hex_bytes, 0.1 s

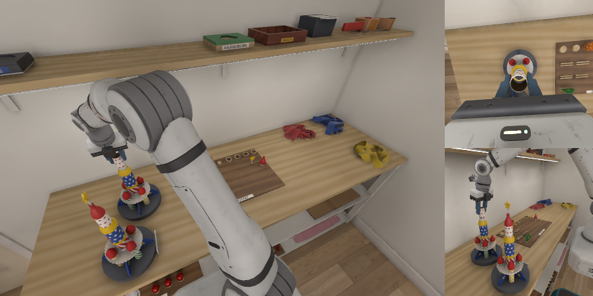R -399 502 510, -10 97 24, 91 0 41, 33. Camera 1586, 0 66 75, 100 0 0

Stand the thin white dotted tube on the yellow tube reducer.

7FF80181B800800800BFB
